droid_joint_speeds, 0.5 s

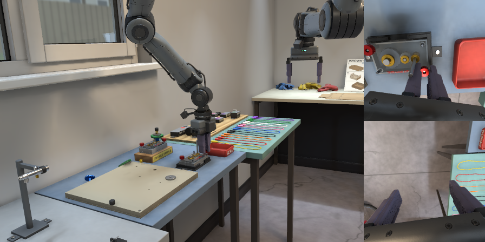R joints 16 -5 -17 81 -1 -98 19, 508 -95 1099, 0 0 -100, 0 100 0, 94. L joints 19 30 -62 60 -39 -35 -26, 343 254 850, 0 0 -100, 92 -39 0, 17. Torso joints 763. Base. Camera -828 -188 1239, 89 40 -21, 40 -91 -6

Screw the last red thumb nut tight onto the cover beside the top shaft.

[0.00, 0.00, 0.00, 0.00, 0.00, 0.00, 0.00, 0.00, -0.18, -0.07, 0.37, 0.01, 0.03, -0.17, 0.65, 0.66, 0.000, 0.000, 0.000, 0.000]
